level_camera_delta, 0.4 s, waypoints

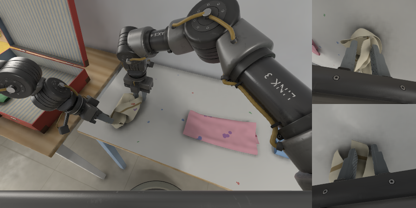R -70 545 421, 0 100 0, 94 0 -35, 27. L -186 509 286, 52 85 10, -68 34 64, 26. Base. Head 0 55. Camera 566, 0 82 57, 100 0 0

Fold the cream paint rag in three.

R500500500500501501495 L500500500500500500495 B500500500
